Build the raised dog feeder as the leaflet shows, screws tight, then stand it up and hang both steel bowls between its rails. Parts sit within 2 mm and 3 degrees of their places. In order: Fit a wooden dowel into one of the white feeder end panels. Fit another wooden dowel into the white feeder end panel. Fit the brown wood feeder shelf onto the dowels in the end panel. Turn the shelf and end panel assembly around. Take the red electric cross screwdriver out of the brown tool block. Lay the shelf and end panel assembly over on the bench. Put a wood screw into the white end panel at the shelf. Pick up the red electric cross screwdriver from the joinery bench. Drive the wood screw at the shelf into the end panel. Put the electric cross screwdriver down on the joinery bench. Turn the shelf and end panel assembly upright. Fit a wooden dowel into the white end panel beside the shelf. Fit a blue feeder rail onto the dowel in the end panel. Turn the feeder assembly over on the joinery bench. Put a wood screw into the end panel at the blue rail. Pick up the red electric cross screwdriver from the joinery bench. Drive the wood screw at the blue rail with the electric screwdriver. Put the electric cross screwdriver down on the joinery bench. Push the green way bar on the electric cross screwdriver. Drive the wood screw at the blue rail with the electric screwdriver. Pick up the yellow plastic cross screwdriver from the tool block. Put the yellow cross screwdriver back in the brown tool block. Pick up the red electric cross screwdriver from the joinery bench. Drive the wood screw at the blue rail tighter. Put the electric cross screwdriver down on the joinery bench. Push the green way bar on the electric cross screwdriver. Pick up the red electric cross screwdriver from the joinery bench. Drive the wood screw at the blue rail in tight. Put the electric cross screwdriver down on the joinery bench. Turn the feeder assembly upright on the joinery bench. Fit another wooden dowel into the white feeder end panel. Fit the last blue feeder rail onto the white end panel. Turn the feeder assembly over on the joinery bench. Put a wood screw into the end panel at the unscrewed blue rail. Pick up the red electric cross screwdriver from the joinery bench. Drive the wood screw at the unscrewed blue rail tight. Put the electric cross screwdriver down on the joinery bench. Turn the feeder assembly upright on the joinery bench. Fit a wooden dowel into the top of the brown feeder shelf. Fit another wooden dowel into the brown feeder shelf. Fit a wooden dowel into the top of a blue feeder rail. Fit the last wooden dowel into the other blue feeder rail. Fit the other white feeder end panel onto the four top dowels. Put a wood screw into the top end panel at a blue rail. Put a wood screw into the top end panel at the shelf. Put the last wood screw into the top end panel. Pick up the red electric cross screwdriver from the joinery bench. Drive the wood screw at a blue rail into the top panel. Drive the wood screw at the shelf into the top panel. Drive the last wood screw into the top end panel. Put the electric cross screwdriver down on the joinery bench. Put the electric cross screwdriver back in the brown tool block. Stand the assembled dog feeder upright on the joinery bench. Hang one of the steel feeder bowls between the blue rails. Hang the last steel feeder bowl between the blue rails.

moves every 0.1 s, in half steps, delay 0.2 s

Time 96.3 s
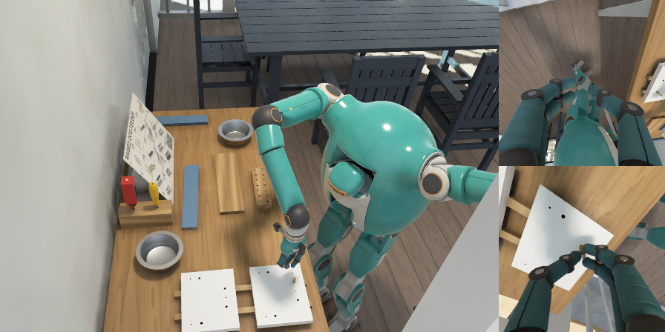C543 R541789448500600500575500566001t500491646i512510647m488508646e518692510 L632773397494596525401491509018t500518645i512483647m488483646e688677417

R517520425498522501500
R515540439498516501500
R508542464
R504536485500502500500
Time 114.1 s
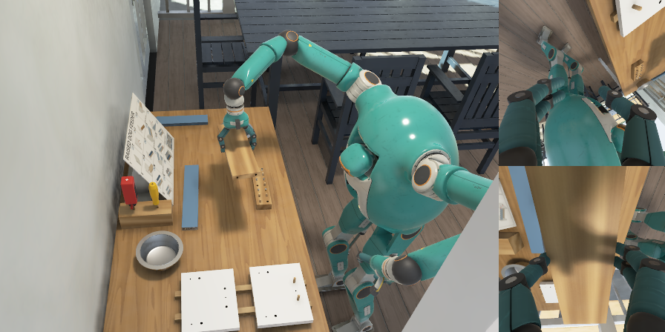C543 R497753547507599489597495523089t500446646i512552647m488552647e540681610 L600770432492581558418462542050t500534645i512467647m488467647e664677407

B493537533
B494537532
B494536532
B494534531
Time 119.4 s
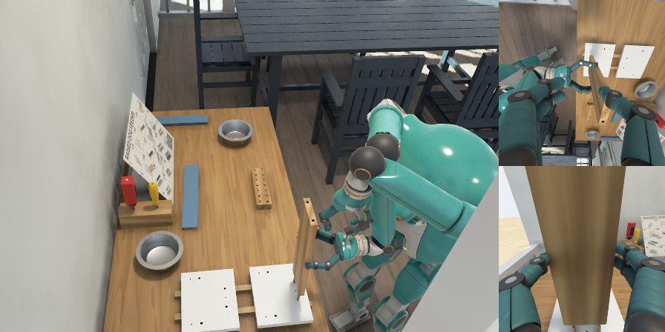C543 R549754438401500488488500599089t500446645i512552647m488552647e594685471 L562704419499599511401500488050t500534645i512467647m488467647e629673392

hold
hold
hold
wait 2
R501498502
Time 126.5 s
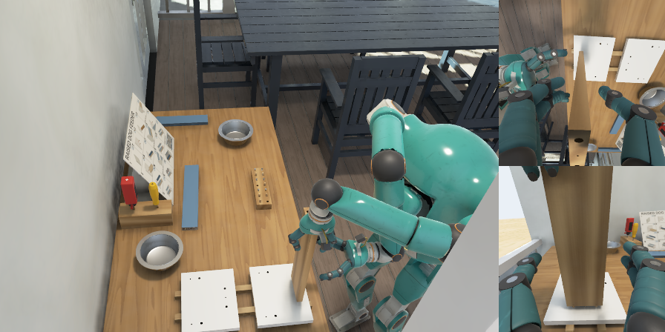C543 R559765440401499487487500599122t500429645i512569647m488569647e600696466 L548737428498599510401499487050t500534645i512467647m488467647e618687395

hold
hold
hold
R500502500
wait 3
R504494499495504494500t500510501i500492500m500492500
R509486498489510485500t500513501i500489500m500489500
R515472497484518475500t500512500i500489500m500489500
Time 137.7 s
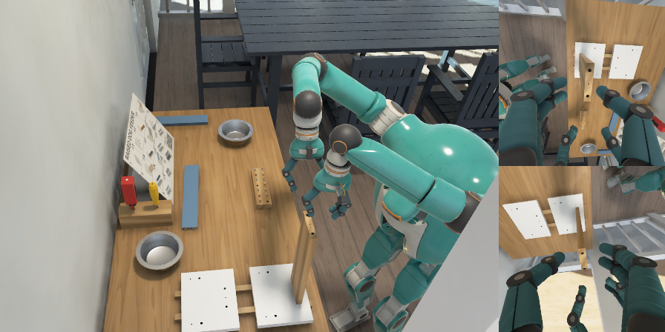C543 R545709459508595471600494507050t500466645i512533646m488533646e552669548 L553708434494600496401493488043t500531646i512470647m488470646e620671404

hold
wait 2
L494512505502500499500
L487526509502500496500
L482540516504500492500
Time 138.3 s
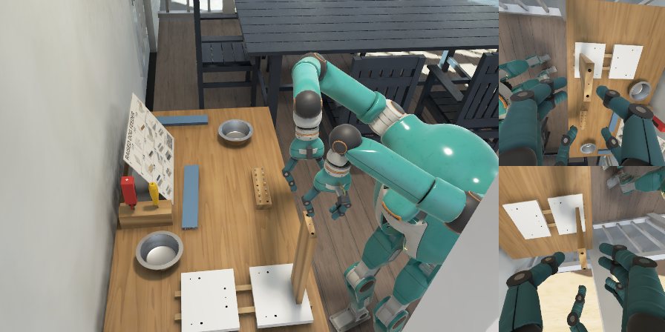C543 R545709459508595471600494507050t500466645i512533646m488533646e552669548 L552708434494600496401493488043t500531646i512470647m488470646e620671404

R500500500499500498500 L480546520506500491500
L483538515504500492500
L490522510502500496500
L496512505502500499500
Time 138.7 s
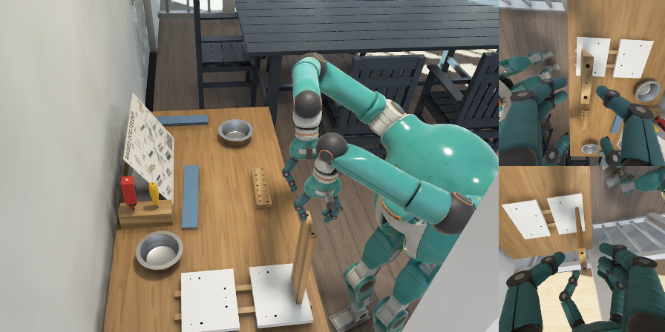C543 R545709459508595471600494507050t500466645i512533646m488533646e552669548 L549717437500600499401500488043t500531646i512470647m488470646e616675407

R500500500
hold
hold
hold
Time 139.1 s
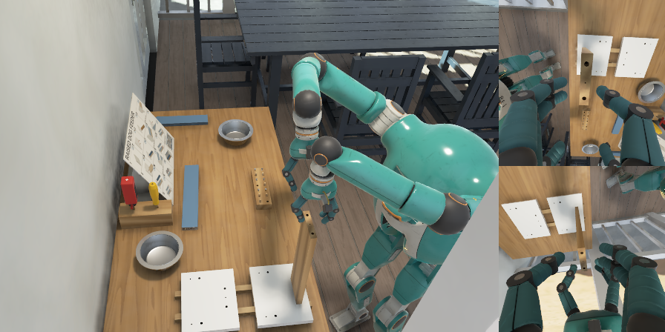C543 R545709459508595470600494507050t500466645i512533646m488533646e552669548 L548719438501600500401501488043t500531646i512470647m488470646e614677409

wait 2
L499510498
L495524496
L492544493
L492556493
L495554496
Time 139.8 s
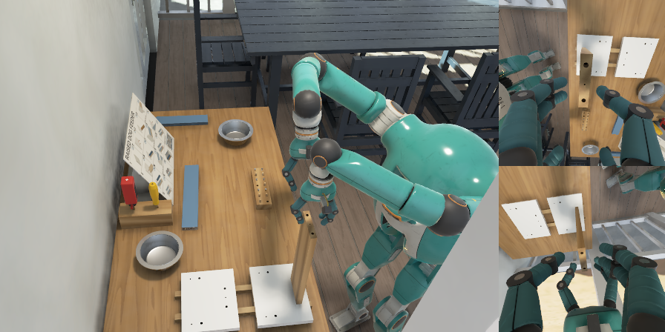C543 R545709459508595470600493507050t500466645i512533646m488533646e552669548 L547722438501600500401501488043t500531646i512470647m488470646e613680407

L497542500
L500528500
L500514500
L500506500
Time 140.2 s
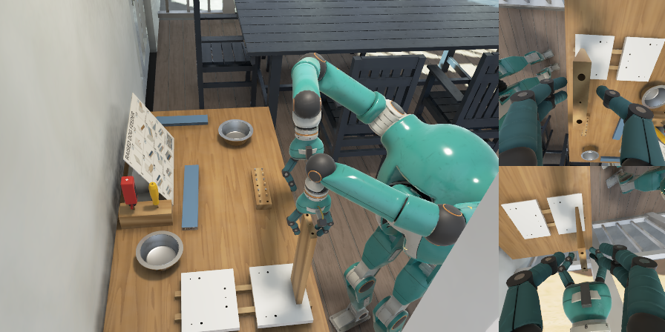C543 R545709459508595471600493507050t500466645i512533646m488533646e552669548 L546732437501600500401501488043t500531646i512470647m488470646e613684405

hold
hold
hold
Lt500495500i500505500m500505500
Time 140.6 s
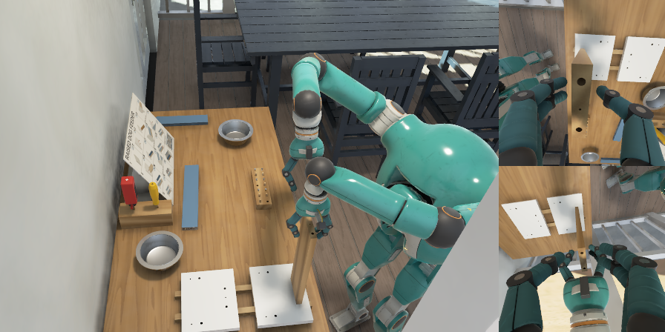C543 R545709459508595470600493507050t500466645i512533646m488533646e552669548 L546734437501600500401501488043t500531646i512470647m488470646e613684405

hold
Lt500495500i500505500
Lt500495500i500505500m500505500
Lt500495500i500505500m500505500
Lt500495500i500505500
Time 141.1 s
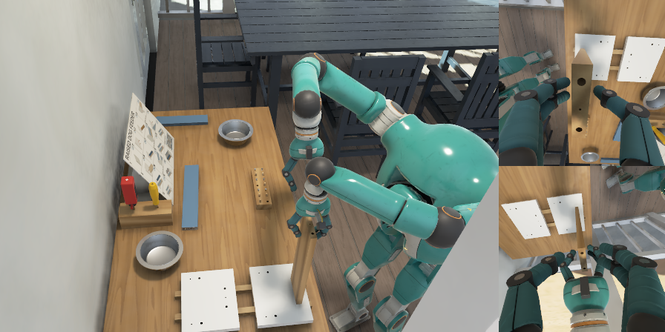C543 R545709459508595471600493507050t500466645i512533646m488533646e552669548 L546734437501600500401501488034t500526646i512475647m488475646e613684405

Lt500495500i500505500m500505500
Lt500495500i500505500m500504500
Lt500495500i500505500m500504500
Lt500495500i500505500m500504500
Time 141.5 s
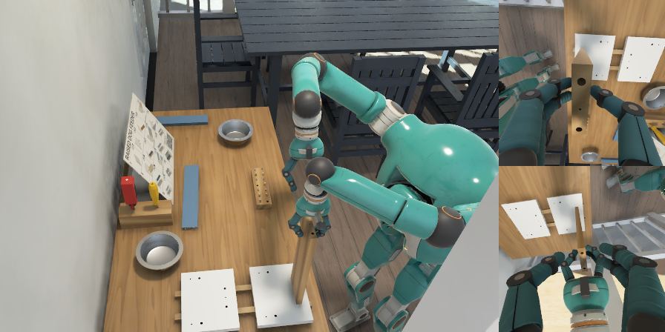C543 R545709459508595471600493507050t500466645i512533646m488533646e552669548 L546734437501600500401501488022t500519646i512481647m488480646e613684405

Lt500495500i500501500m500504500
Lt500499500m500502500
Lt500486493i500513495m500510496
Lt500473484i500524489m500521490
Lt500464475i500532483m500529484
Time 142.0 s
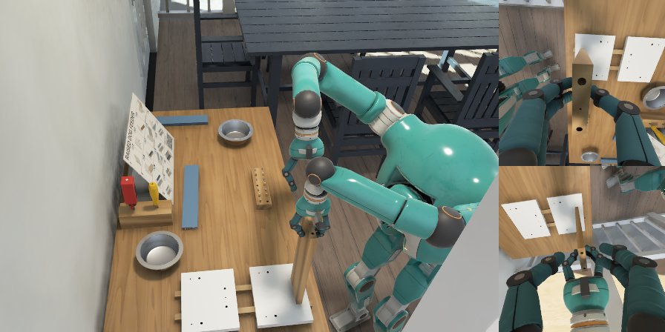C543 R545709459508595471600493507050t500466645i512533646m488533646e552669548 L546734437501600500401501488014t500515646i512483647m488483647e613684405

Lt500465477i500531484m500529486
Lm500528486
Lt500466478
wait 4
L500496500
hold
hold
L500476500
R501498502 L502454499
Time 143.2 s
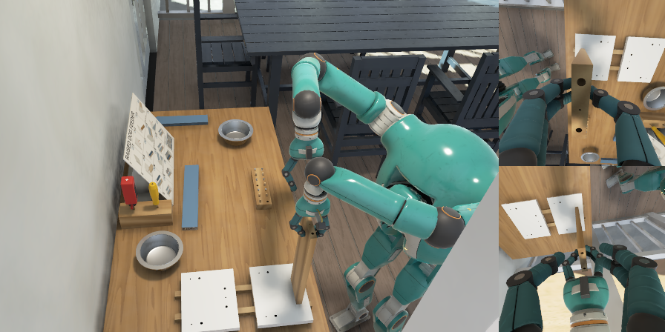C543 R545709459508595471600493507050t500466645i512533646m488533646e552669548 L546734437501600500401501488011t500513644i512484646m488484646e612685405

R509494508 L508426497498510504500
R518490514497498500500 L515406489496520505500
R528484521492496499500 L523406483496532508500
R535480527492494499500 L527424480493540508500
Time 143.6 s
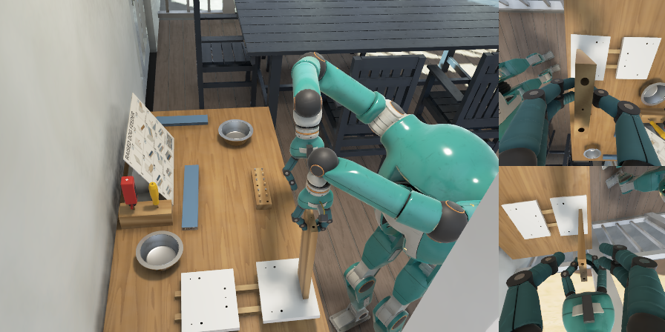C543 R546708460508595470600493507050t500466645i512533646m488533646e552669549 L547724436500600499400500493012t500513645i512485646m488485646e613681406

R529484523492494499500 L524448482493536508500
R521488515 L517464490495524506500
R510494507 L508480494497512502500
hold
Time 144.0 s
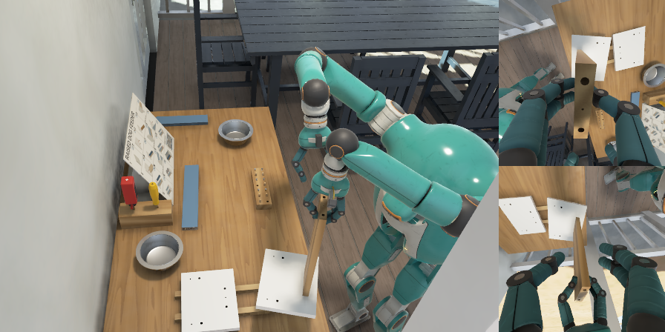C543 R552704464510593465599494511050t500466645i512533646m488533646e554668557 L552710432494600496402495518011t500513645i512485646m488485646e619673404

hold
L501496502501500502500
hold
hold
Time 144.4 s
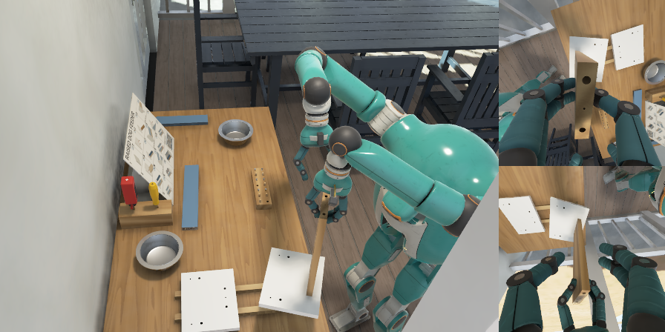C543 R553704465510593465599493512050t500466645i512533646m488533646e554668558 L553708432494600495402496521011t500514645i512485646m488485645e620672403

hold
hold
L500496500
L500496500500500503500
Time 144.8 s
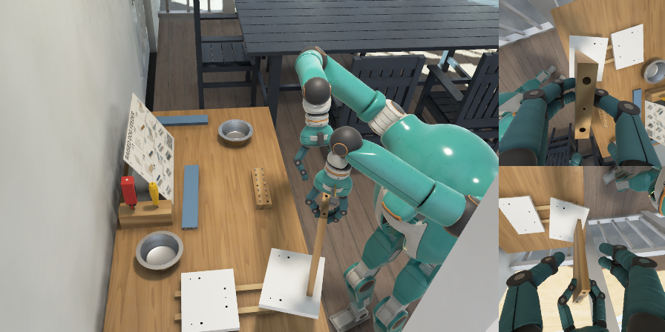C543 R553704465510593465599493512050t500466645i512533646m488533646e554668558 L553708432494600495402495521012t500514645i512485646m488485645e620672403

hold
hold
hold
B503498496
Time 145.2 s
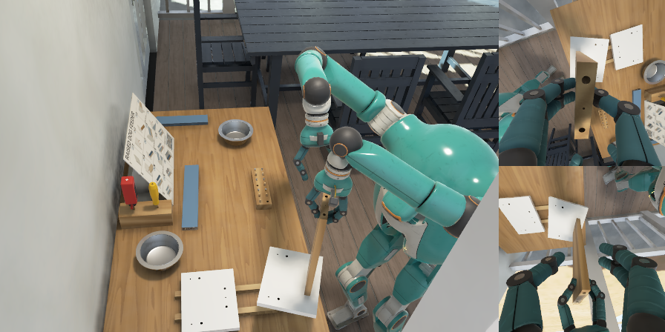C543 R553704465510593465599493512050t500466645i512533646m488533646e554668558 L553709432494600495402495521011t500514645i512485646m488485645e620673403

B511493485
B521486469
R490504503499500498500 B532478454
Lt500464476i500529486 B540472442
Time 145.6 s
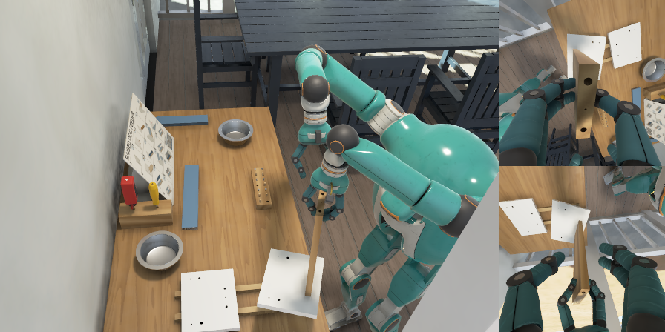C543 R550703468509593465599494509050t500466645i512533646m488533646e553668560 L549708435493600496403494524012t500514645i512486646m488485645e616673403

Lt500464475i500528486m500525488 B545468434
B547466430
B545467432
R504498502 L504494502 B541470439
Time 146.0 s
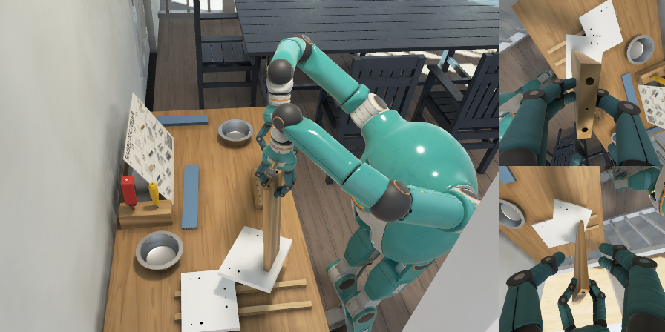C543 R523704491503593463599493491050t500466645i512533646m488533646e545669579 L517709458493600497409495541012t500514645i512486646m488486645e582673414

B535475447
Lt500466477i500530485m500527487 B526482460
B516489476
hold
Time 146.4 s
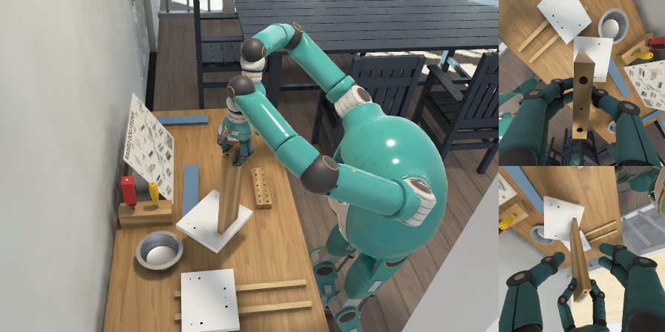C543 R503704518497593463596493473050t500466645i512533646m488533646e540669601 L491709487492600498418495556011t500513645i512485646m488485646e546672432

hold
hold
hold
hold
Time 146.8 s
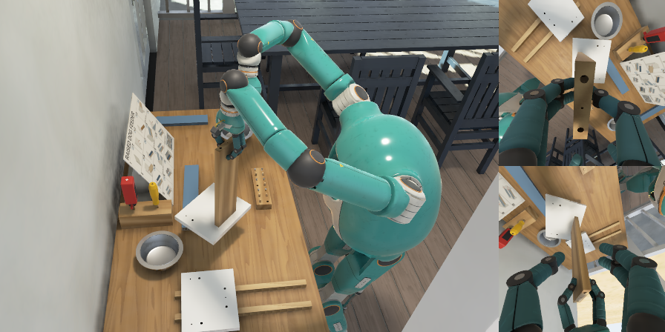C543 R502703521496593463595493471050t500466645i512533646m488533646e540669607 L489709491492600498419495559011t500513645i512485647m488485646e538673438

hold
hold
hold
hold
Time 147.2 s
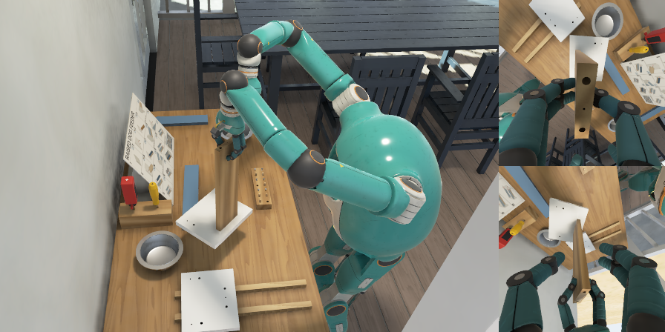C543 R501704522496593463595493471050t500466645i512533646m488533646e540669606 L488709491493600498419495558011t500514645i512485646m488485646e538673438

hold
L496500505500508503500
L493506510498520504500
L487518517496534505500
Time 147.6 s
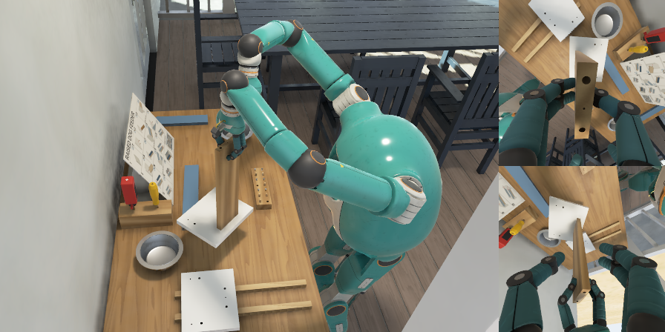C543 R502704522496593463595493471050t500466645i512533646m488533646e540669606 L488709491492600498419495559012t500514645i512485646m488485646e538673437

L482526523496546505500
L477534527495554504500
L476534525495556506500
L476534525495556506500
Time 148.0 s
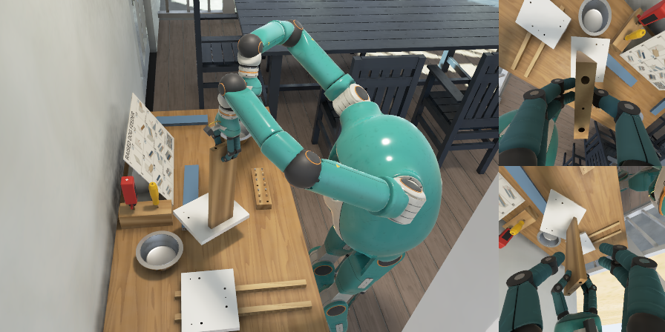C543 R502704522496593463595493471050t500466645i512533646m488533646e540669606 L485714495490599498439495579011t500513645i512485647m488485646e536675440

L479530525495556506500
L483526520495558506500
L489518513494558505500
L497508502495556504500
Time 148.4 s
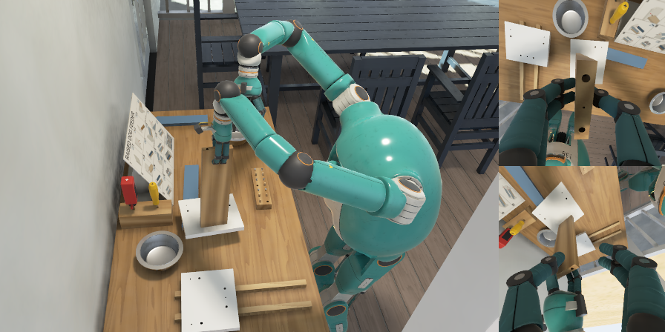C543 R502704522496593463595493471050t500466645i512533646m488533646e540669606 L479723501486599499483499599011t500514645i512485647m488485645e533682445

L503498498495556504500
L505494494494556502500
L507494492494556499500
L505494494494556499500
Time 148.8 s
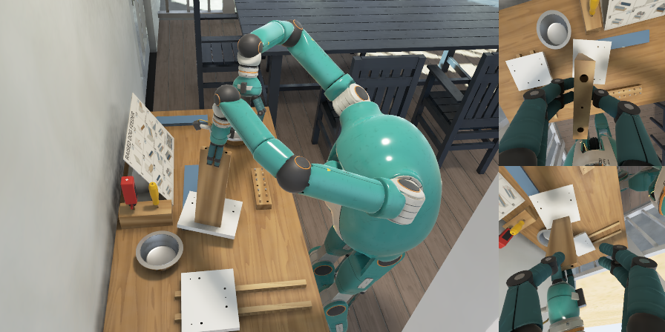C543 R502704522496593463595493471050t500466645i512533646m488533646e540669606 L479725501484599500520503598011t500513645i512485647m488485646e533683444

L505494494496556501500
L507496492496556501500
L507496490496556498500
L508498487495556494500
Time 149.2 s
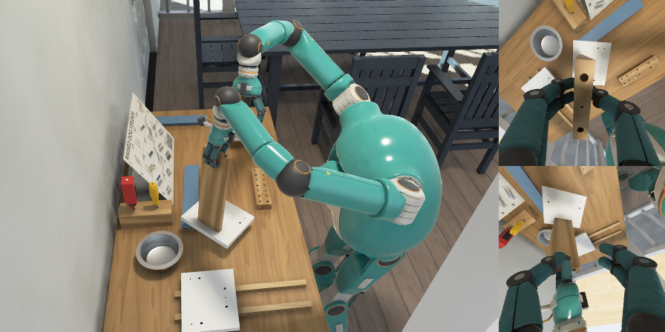C543 R501704522496593463595493471050t500466645i512533646m488533646e540669606 L480725500486599502558507581011t500513645i512485647m488485646e532684441

L510500483494556492500
L509502481493556490500
L509502481495554489500
L510508483495550489500
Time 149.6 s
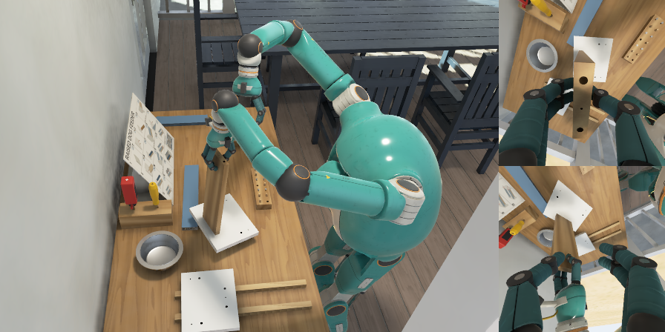C543 R501704522496593463595493471050t500466645i512533646m488533646e540669606 L481726497491600503587506550011t500513645i512485647m488485646e532686439

L509514486494544492500
L506524491496530495500
L502534496499514496500
L502536499500506497500
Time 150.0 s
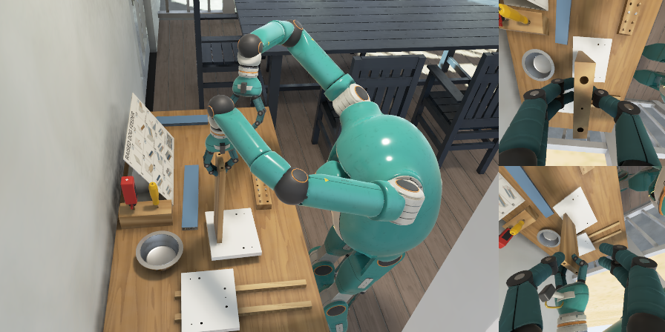C543 R502704522496593463595493471050t500466645i512533646m488533646e540669606 L483730493499600500599501517011t500513645i512485647m488485646e531689439

L503528500
L502516499
L500506500
Li500530483
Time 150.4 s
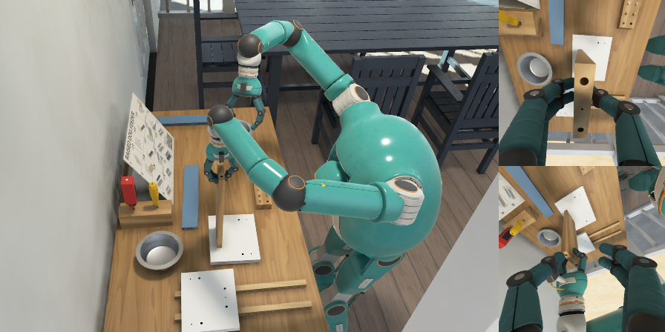C543 R501704522496593463595493471050t500466645i512533646m488533646e540669606 L483738493500600500599500512011t500513645i512485647m488485646e530693437

hold
hold
L503500500t500473485i500524489m500521491
Lt500490496i500508497m500508498
Lt500501500i500499500m500499500
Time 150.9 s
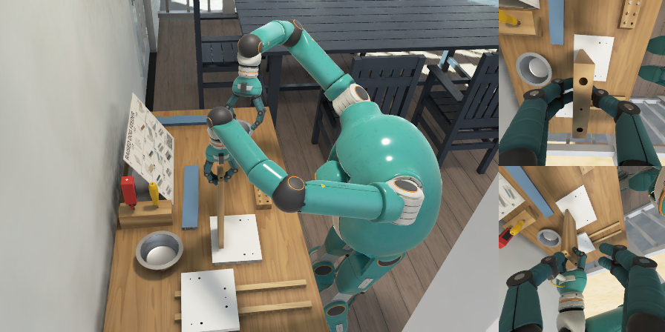C543 R502704522496593463595493471050t500466645i512533646m488533646e540669606 L483739493500600500599500512011t500513645i512485646m488485646e530694437

Lt500502500i500498500m500498500
Lt500503500i500497500m500497500
Lt500503499i500497499m500497499
L500500500t500513500i500489500m500488500
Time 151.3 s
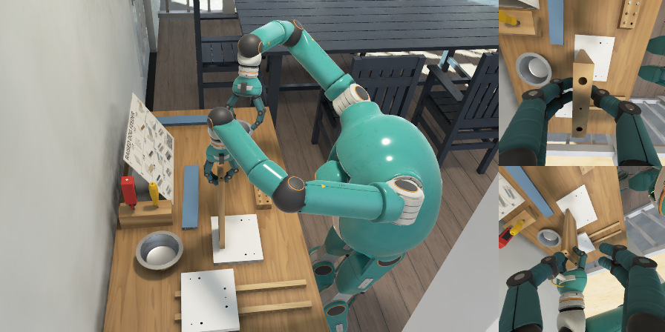C543 R502704522496593463595493471050t500466645i512533646m488533646e540669606 L483739493500600500599500512016t500516645i512483647m488483647e530694437

Lt500514500i500488500
Li500491500
hold
hold
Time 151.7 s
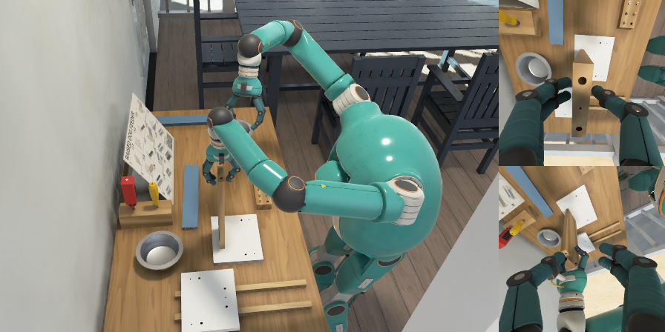C543 R502704522496593463595493471050t500466645i512533646m488533646e540669606 L483739493500600500599500512035t500526645i512474647m488474646e530694437

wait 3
L500498500
L500490500
L500478500
L500458500
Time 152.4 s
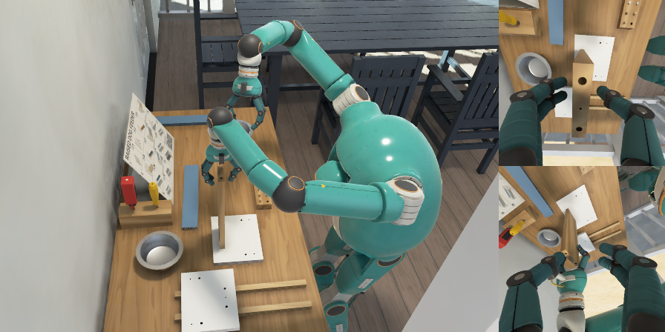C543 R502704522496593463595493471050t500466645i512533646m488533646e540669606 L483739493500600500599500512044t500531645i512470647m488470647e530694437

L500446500
L500450500
L500466500
L500482500
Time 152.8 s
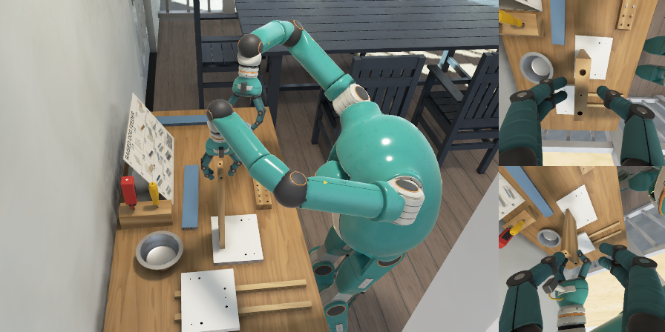C543 R502704522496593463595493471050t500466645i512533646m488533646e540669606 L483731493500600501599500512044t500531645i512470647m488470647e531690438

hold
hold
hold
Rt500498500i500502500m500503500 L503482500505500504500
L504458499513502508500
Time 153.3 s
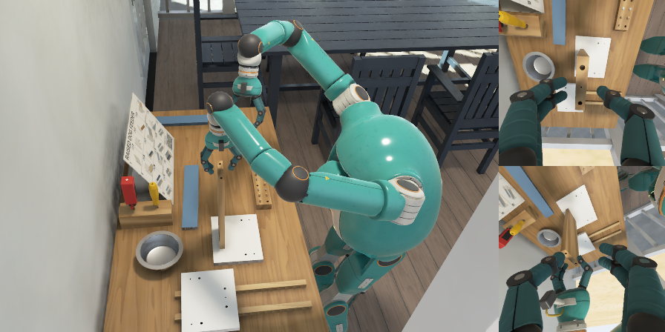C543 R502704522496593463595493471050t500466645i512533646m488533646e540669606 L483726493500600500599500512044t500531645i512470647m488470647e532688440

Ri500502500 L506426498522504513500
R499500498501498502500 L508408497529504516500
R487508499506492505500 L508408497529504513500
R473516500513484511500 L504424499525504511500
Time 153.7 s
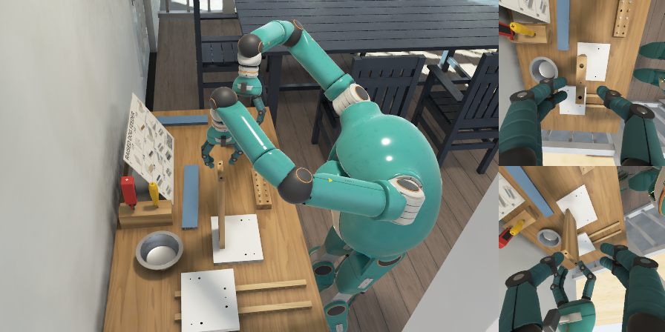C543 R502704522496593463595493471054t500464645i512535646m488535646e540669606 L484718493495599510599504511044t500531645i512470647m488470647e533685435

R454526502517474517500 L502456499515502507500
R441534501524464522500 L500480500507500502500
R436540500527462527500
R434540501529460529500
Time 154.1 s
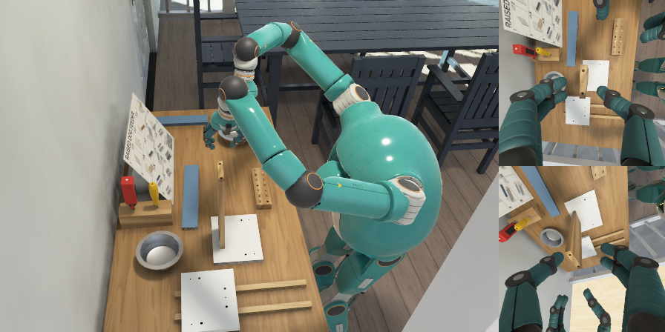C543 R496707522492595470598503482054t500464645i512535646m488536646e537669602 L485701493487595527599511510044t500531645i512470647m488470647e537680428

R434538501527460527500
R432538503527460527500
R424534504529460529500
R412530508527462527500e481512467
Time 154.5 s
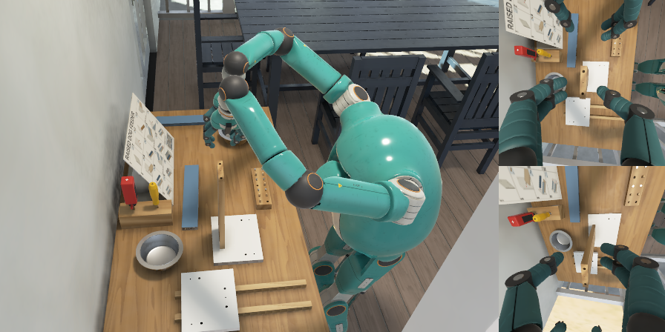C543 R481716522480597486596522515054t500464645i512535646m488536646e531671594 L485701493487595528599511510044t500531645i512470647m488470647e537680428

R398524510525464527500e481514467
R388520513525464527500e478522467
R388522513523464525500e477528465 Le503494498
R394528511525462524500
